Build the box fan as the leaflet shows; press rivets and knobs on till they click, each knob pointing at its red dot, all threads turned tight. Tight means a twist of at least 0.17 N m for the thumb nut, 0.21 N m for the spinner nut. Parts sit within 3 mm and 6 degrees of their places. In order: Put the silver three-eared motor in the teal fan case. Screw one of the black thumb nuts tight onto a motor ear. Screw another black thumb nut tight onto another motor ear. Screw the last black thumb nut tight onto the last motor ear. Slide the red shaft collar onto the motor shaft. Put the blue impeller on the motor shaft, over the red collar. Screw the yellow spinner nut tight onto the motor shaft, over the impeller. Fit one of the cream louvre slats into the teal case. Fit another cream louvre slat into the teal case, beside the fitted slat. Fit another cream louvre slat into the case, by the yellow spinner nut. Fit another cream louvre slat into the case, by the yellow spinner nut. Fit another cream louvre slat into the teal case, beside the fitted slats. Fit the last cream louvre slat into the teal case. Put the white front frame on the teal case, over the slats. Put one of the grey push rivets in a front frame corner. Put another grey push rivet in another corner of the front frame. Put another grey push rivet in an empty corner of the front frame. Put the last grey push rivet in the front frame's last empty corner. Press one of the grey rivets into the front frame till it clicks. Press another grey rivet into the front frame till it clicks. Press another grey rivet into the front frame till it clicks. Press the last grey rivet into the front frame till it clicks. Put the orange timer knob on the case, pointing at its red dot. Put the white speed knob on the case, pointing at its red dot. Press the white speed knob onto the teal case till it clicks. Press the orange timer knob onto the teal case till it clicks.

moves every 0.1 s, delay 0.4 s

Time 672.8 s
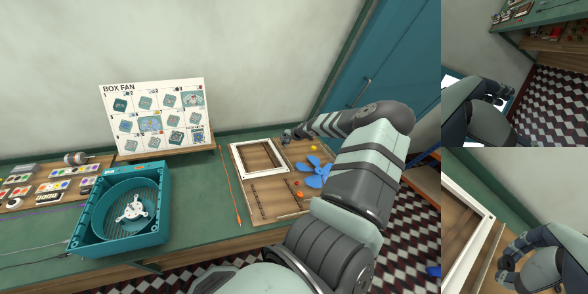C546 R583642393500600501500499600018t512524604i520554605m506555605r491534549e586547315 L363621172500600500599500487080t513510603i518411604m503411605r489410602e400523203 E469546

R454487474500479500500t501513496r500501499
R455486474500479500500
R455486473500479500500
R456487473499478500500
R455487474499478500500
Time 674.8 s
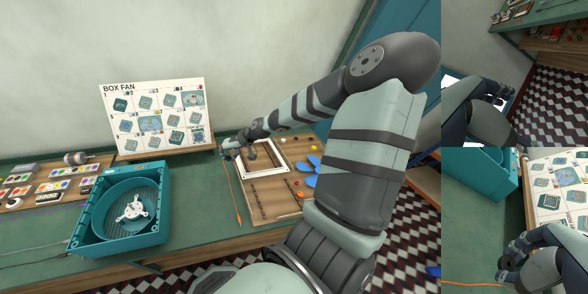C546 R509621351500600500406500535017t512524604i520554605m505555605r491536547e560520308 L363621172500600500599500487080t513510603i518411604m503411605r489410602e400523203 E469546

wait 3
B500500503
B501501513
B501502528
R500499499 B502504542
B503505553
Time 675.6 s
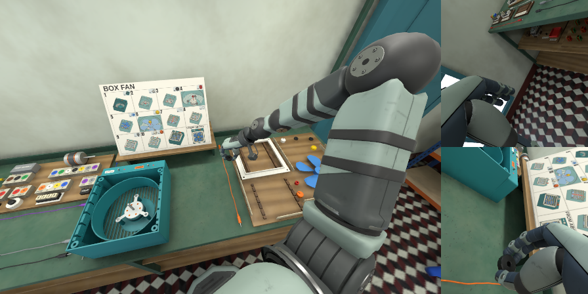C546 R510621352500600500407500536017t512524604i520554605m505555605r491536547e560520308 L363621172500600500599500487080t513510603i518411604m503411605r489410602e401523203 E469546

B503505562
B503506568
B503506571
B503506572
B503506569
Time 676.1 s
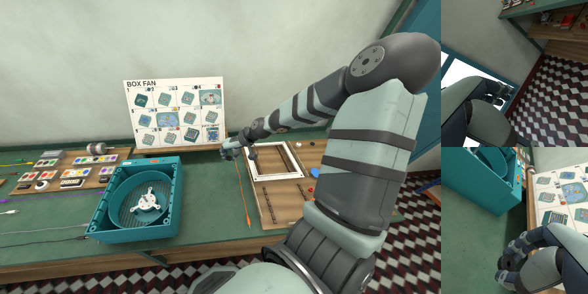C546 R509621352500600500407500536018t512524604i520554605m505555605r491536547e560520307 L363620172500600500599500487080t513510603i518411604m503411605r489410602e400523203 E469546

B503506563
B502505554
B502504544
B501502531
B501501516
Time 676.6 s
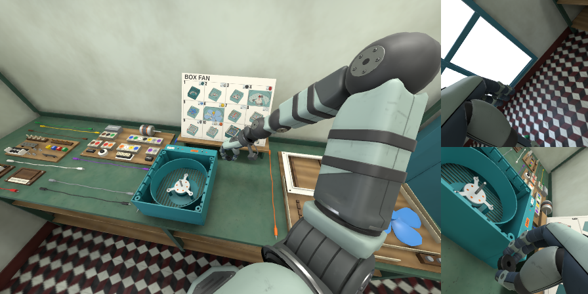C546 R510621352500600500407500536018t512524604i520554605m505555605r491536547e560520307 L363621172500600500599500487080t513510603i518411604m503411605r489410602e401523203 E469546

hold
hold
hold
hold
hold
